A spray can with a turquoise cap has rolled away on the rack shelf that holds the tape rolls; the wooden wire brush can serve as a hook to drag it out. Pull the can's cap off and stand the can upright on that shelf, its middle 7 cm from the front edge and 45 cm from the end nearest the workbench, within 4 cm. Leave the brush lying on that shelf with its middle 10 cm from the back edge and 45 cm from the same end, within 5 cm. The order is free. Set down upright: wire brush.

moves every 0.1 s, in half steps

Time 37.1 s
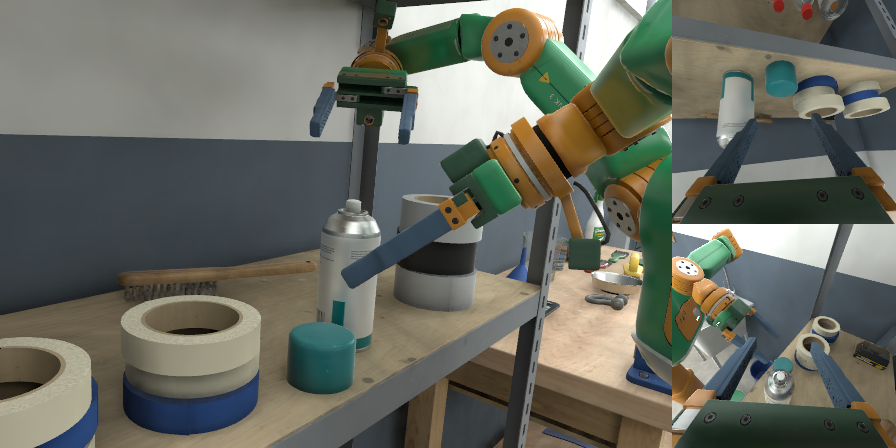C511 R506503392486539409401500515080e553475411 L509532371428563528463500407080e544487303

hold
L504498498
hold
hold
R504500498
hold
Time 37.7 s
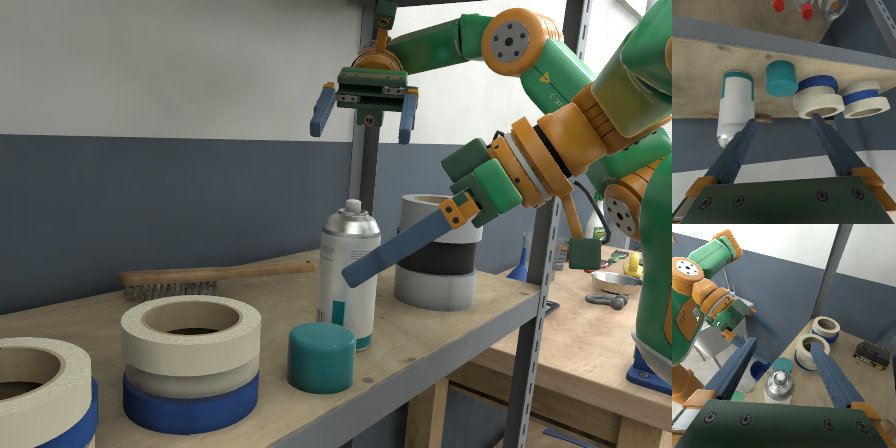C511 R506503392486539409401500515080e553475411 L509532371428563528463500407080e544487303

hold
hold
hold
hold
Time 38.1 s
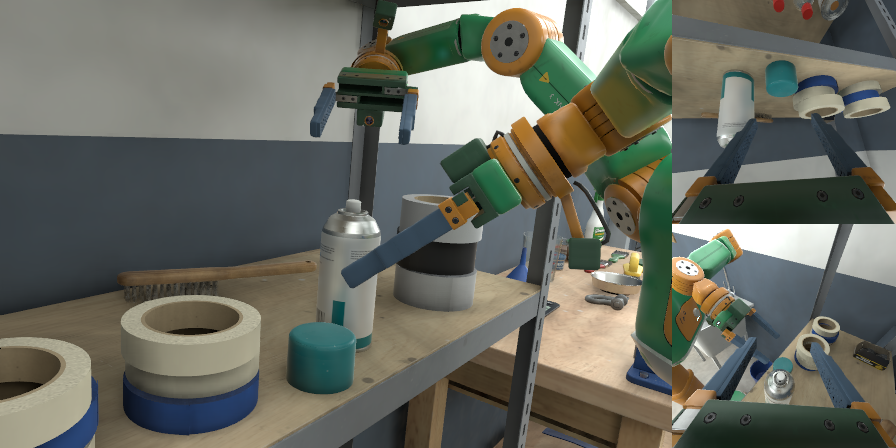C511 R506503392486539409401500515080e553475411 L509532371428563528463500407080e544487303

done
